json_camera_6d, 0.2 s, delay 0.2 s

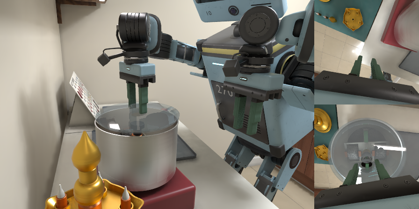R -54 6 619, 0 96 29, -58 -23 78, 47. L 194 47 493, -3 96 28, -46 -26 85, 27. Base. Camera 1261, 2 -96 -28
{"right": {"position": [-0.054, 0.006, 0.619], "rotation": [-0.811, 0.171, -0.559, -0.585, -0.231, 0.778], "gripper": 0.047}, "left": {"position": [0.194, 0.047, 0.493], "rotation": [-0.886, 0.108, -0.452, -0.464, -0.258, 0.847], "gripper": 0.027}, "base": [0.000, 0.000, 0.000]}

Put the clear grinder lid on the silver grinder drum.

{"right": {"position": [-0.058, 0.011, 0.618], "rotation": [-0.811, 0.159, -0.563, -0.585, -0.233, 0.777], "gripper": 0.042}, "left": {"position": [0.194, 0.047, 0.493], "rotation": [-0.886, 0.108, -0.452, -0.464, -0.258, 0.847], "gripper": 0.027}, "base": [0.000, 0.000, 0.000]}
